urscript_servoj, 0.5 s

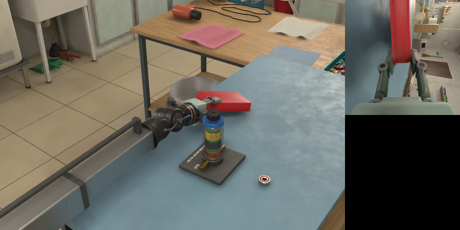R joints -1 90 240 230 -16 -16 107, 1200 10 65, 96 -5 -26, 26 -2 97, 29. Torso joints 449. Base. Camera 219 -646 788, 64 55 -54, 63 -77 -4
servoj([-0.0239, 1.5771, 0.240, 0.230, -0.2775, -0.2810, 1.8607])
rq_move(178)
set_torso([0.449])
set_base([0.000, 0.000, 0.0000])

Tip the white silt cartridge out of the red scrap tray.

servoj([-0.0321, 1.5780, 0.198, 0.188, -0.3036, -0.2831, 1.8882])
rq_move(204)
